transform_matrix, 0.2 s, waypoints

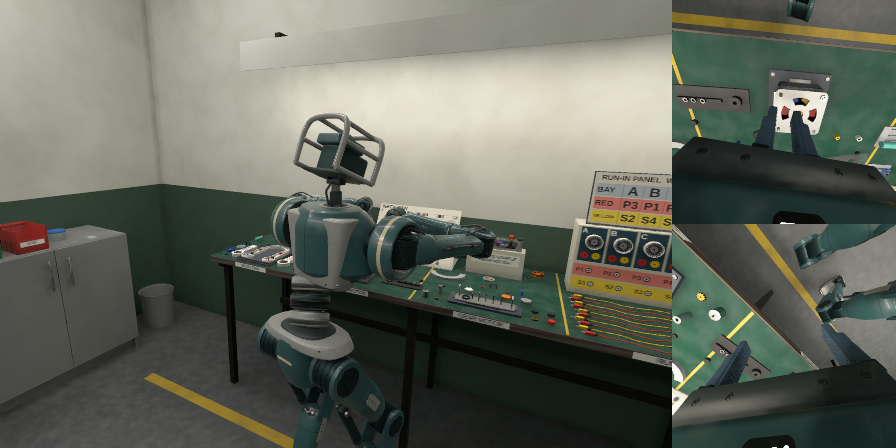R 319 -40 127, 2 0 -100, -97 26 -2, 100. L 411 173 130, 2 -1 -100, -10 99 -1, 20. Base. Camera -785 -731 611, 72 65 -23, 67 -74 2
right matrix: -0.255 -0.967 0.018 0.319 -0.967 0.255 -0.005 -0.040 0.000 -0.019 -1.000 0.127; gripper: 0.100
left matrix: -0.994 -0.104 0.022 0.411 -0.104 0.995 -0.009 0.173 -0.021 -0.012 -1.000 0.130; gripper: 0.020
base: 0.000 0.000 0.000

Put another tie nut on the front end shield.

right matrix: -0.250 -0.968 0.015 0.320 -0.968 0.250 -0.005 -0.041 0.001 -0.016 -1.000 0.127
left matrix: -0.966 -0.257 0.023 0.417 -0.257 0.966 -0.005 0.152 -0.021 -0.010 -1.000 0.130
